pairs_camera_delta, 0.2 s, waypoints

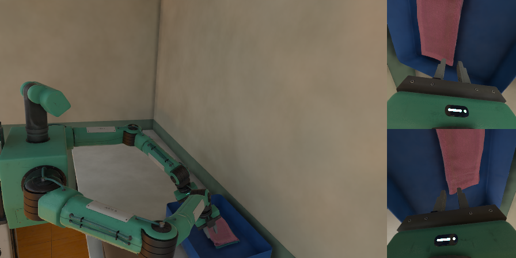R 80 454 1219, 26 85 47, 87 -42 27, 28. L -9 388 1387, 26 85 46, -87 41 -26, 29. Base. Camera 889, 11 -94 -32

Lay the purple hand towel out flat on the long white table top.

R: position x=+2 y=-19 z=-6 rotation rx=-1.9 ry=-1.5 rz=+3.8 grip=+4 | L: position x=+2 y=-19 z=-6 rotation rx=-2.3 ry=-1.7 rz=+4.1 grip=+3 | base forward=+0 left=-1 turn_left=+0.0
